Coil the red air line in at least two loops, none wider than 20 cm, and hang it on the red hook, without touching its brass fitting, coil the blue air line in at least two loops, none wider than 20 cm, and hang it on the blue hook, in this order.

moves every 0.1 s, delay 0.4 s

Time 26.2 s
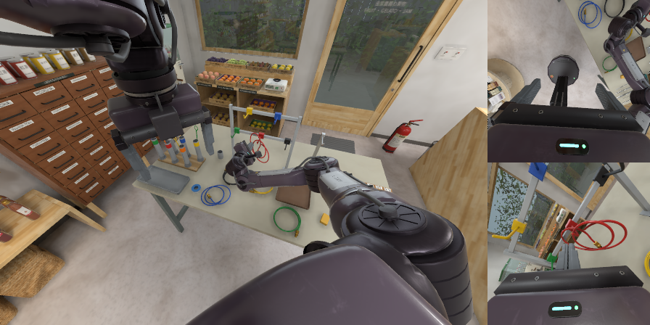C546 R510635413534521592549579464000e558593325 L470558304500600499585500553110e441483224

hold
hold
hold
hold
hold
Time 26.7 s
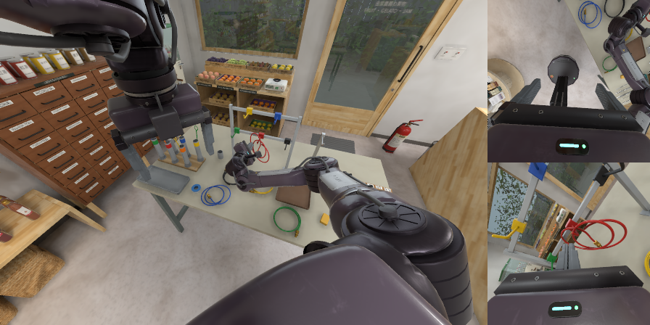C546 R510636413534521592549579464000e558593325 L470558304500600499585500553110e441483224

hold
R497502496499501503537
R493506494496502506500
R488510492493503509500
R485512490491505512500
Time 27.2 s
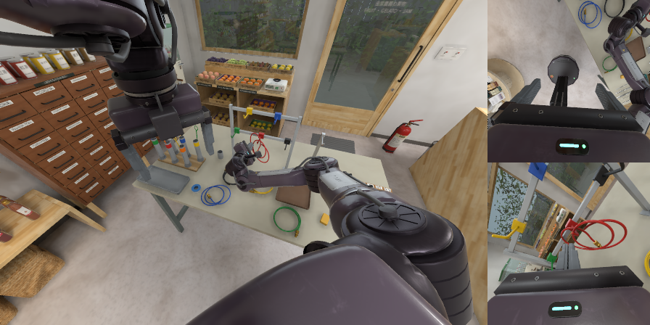C546 R510636413534521592549579464000e558593325 L470558304500600499585500553110e441483224

R484514489489506513500
R483515488489505514500
R483515488489505514500
R483515488489505514500
R482515488489505514500
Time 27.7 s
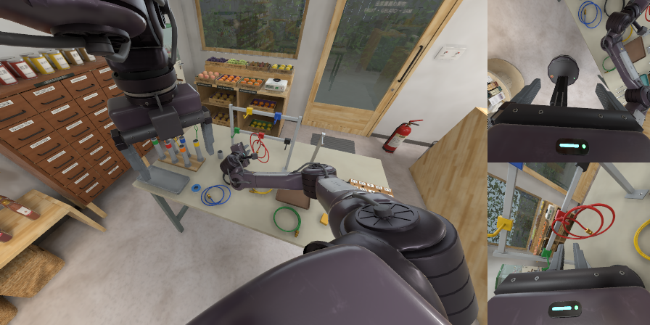C546 R504641410535537586533581451024e556597322 L470558304500600499585500553110e441483224

R482515488489506514500
R482515488489506513500
R482515488490505513500
R481515488490505514500
R481514487489505514500
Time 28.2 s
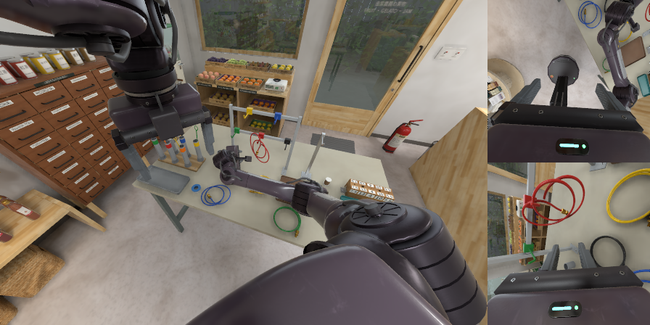C546 R495650405529563572506573432037e549608314 L470558304500600499585500553110e441483224

R481514487489505514500
R481514488489506514500
R480514488489506514500
R480513488490505514500e477501491
R481514488490505514500
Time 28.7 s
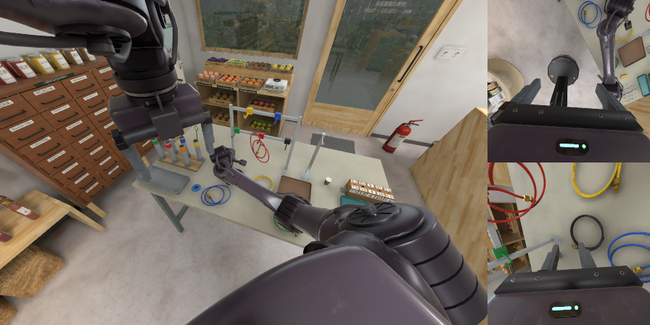C546 R485659399516583554481556419037e537615306 L470558304500600499585500553110e441483224

R482516489489506514500
R482518489489506514500
R483520489490505513500
R485522490490504512500
R489522492492504511500
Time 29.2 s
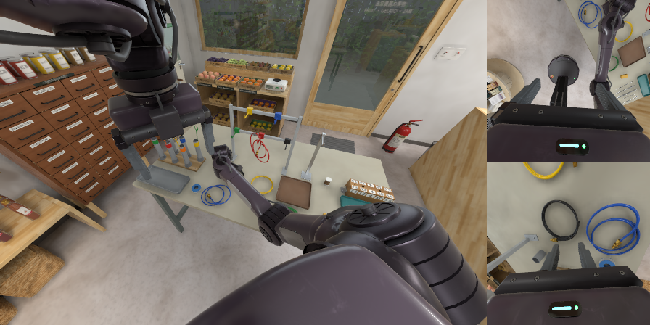C546 R474668393497594534460530413037e525617299 L470558304500600499585500553110e442483224

R493518495495503508500
R497512497497502504500
R500505498499501502500
hold
hold
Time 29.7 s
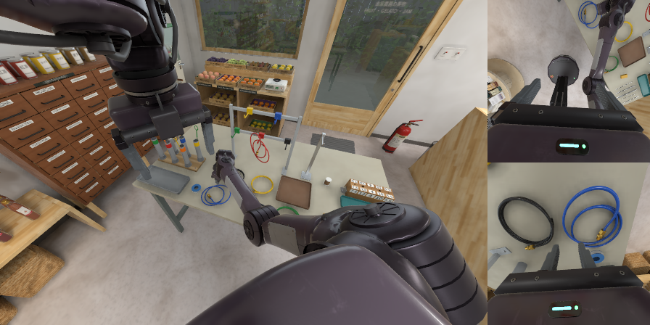C546 R466680389477596517448503414037e514613297 L470558304500600500585500553110e442483224

R500498499
R501500499
R505510498
R508521498499500499500
R508525498
R504522499
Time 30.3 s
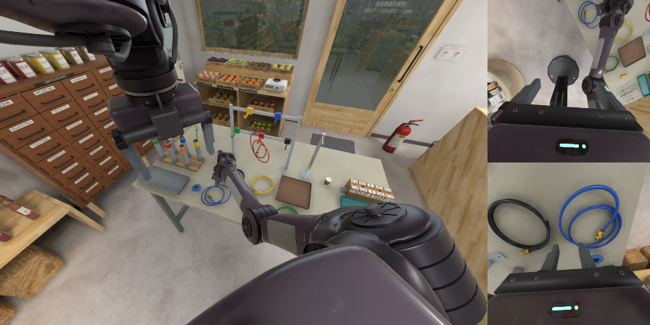C546 R466682389475595516447500415037e513612297 L470558304500600500585500553110e442483224

R502519498
R501514498
R501507497
R500502497
R500502498500500500463
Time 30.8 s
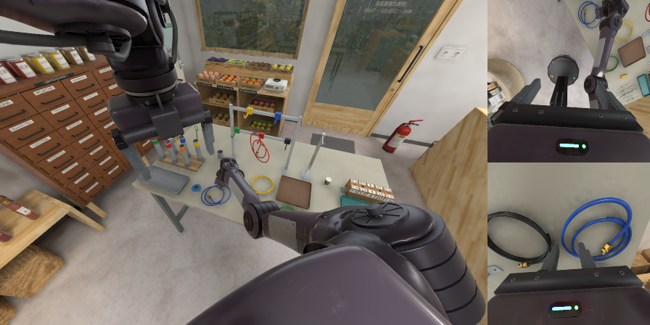C546 R468693388476596515447500415037e514610300 L470558304500600500585500553110e442483224

hold
hold
hold
hold
hold
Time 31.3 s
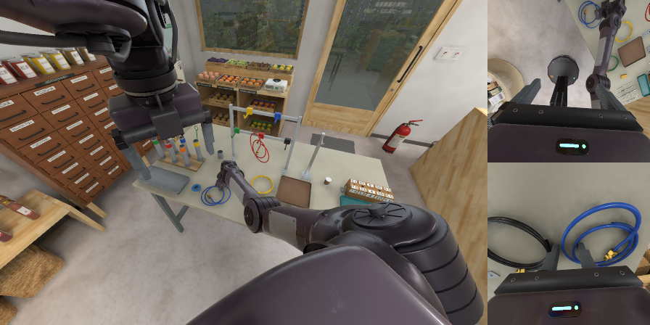C546 R469697389476596516447500415037e514609303 L470558304500600500585500553110e441483225

hold
hold
hold
hold
R499490495501499500506
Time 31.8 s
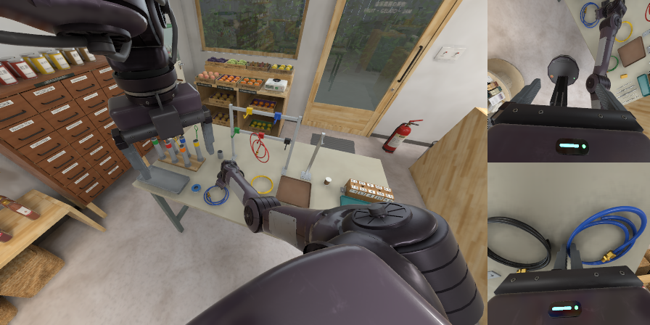C546 R469697389476596516447500415006e514609303 L470558304500600499585500553110e441483224

R498476494503499499500
R497461495506500498500e502515476
R497454493507499498500
R497452493507499499500
R497452494506499499500
R501452496507499498500
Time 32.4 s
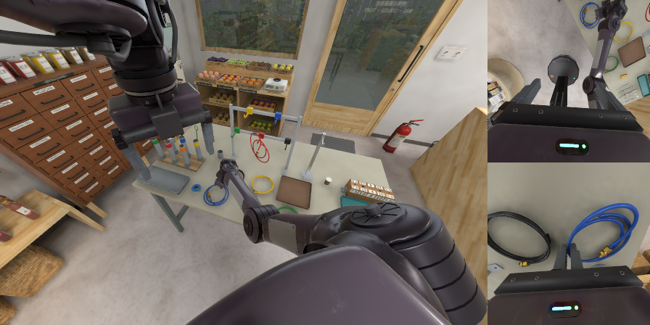C546 R468692388476595517448502415006e514612297 L470558304500600499585500553110e442483223

R506452498508499498500
R514453500508498498500
R522455503509498497500
R530458506509499497500
R535462508509499498500
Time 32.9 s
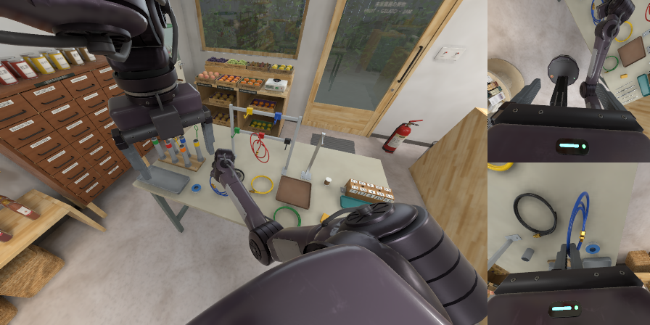C546 R468664385478593531450517415006e518619288 L470558304500600499585500553110e442483224

R538465510510498498500
R540467510510498498500
R541467511509499498500
R540467510509499498500
R540467510510499497500
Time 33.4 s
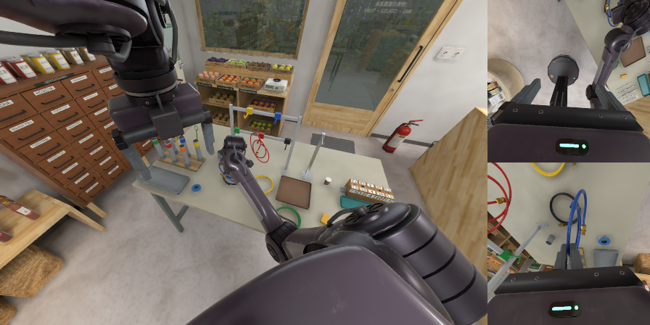C546 R483642388481587546453533418006e530623288 L470558304500600499585500553110e441483224

R540467510510499497500
R540467510509499498500
R540467509509498498500
R540467509510498498500
R539467509510499498500
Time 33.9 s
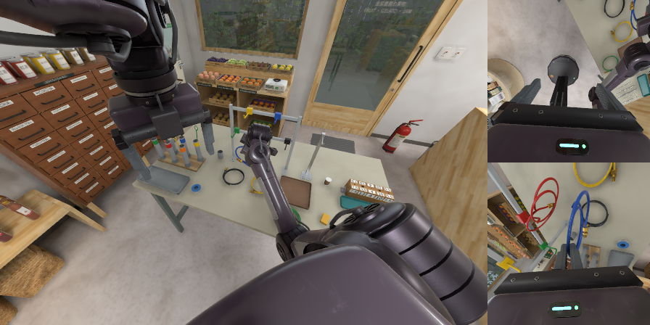C546 R505624395483578560457549424006e537625287 L470558304500600499585500553110e441483224

R536470508509499498500
R531474507507499498500
R521481505505500499500
R512489502503500499500
R508493500502500499500
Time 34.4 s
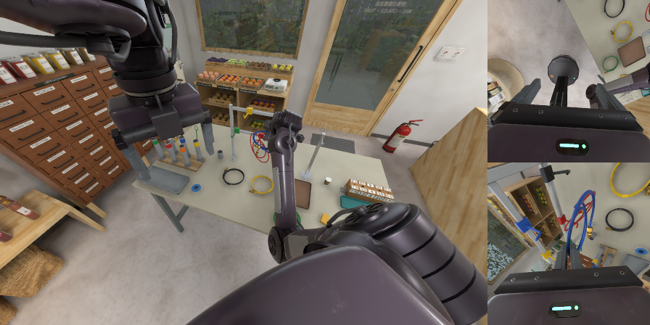C546 R527606401483567573461563433006e531623288 L470558304500600499585500553110e441483224

R505494500502500500500
hold
R500498498
hold
hold
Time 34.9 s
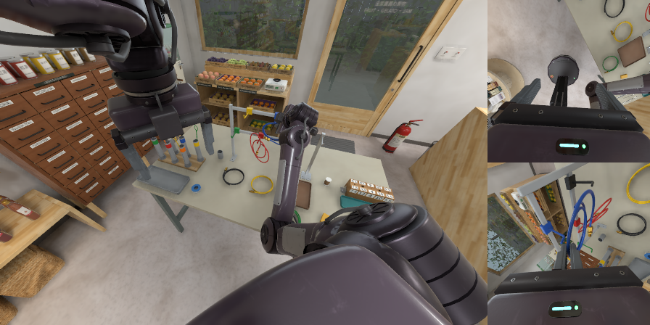C546 R537599403484562577463569437006e526620292 L470558304500600499585500553110e441483224

hold
hold
hold
hold
hold
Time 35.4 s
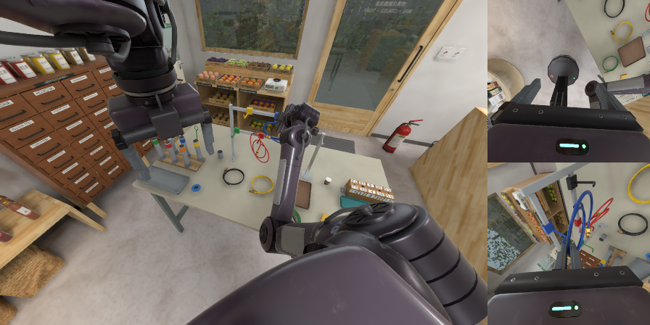C546 R537599403484561577463569438006e525620292 L470558304500600499585500553110e441483224

hold
hold
hold
hold
hold
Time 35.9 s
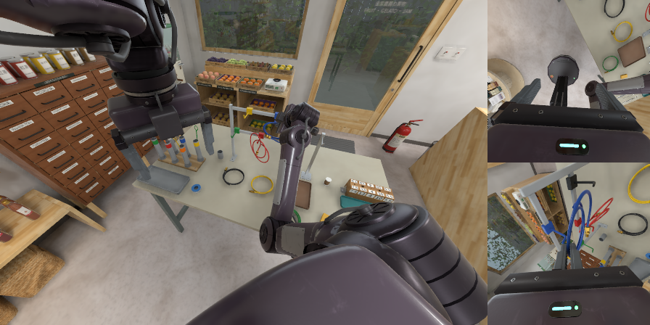C546 R537599403484561577463569438006e525620292 L470558304500600499585500553110e441483224

hold
hold
hold
hold
hold
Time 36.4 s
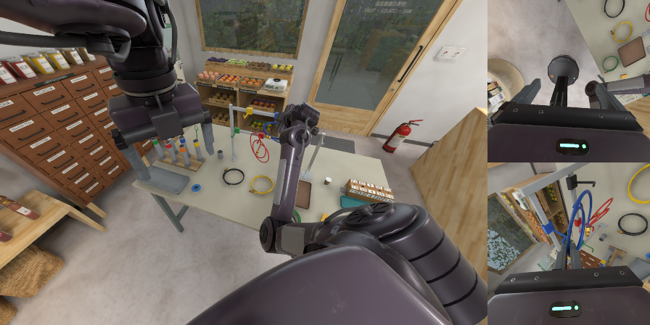C546 R537599403484561577463569438006e525620292 L470558304500600499585500553110e441483224

hold
hold
hold
hold
hold
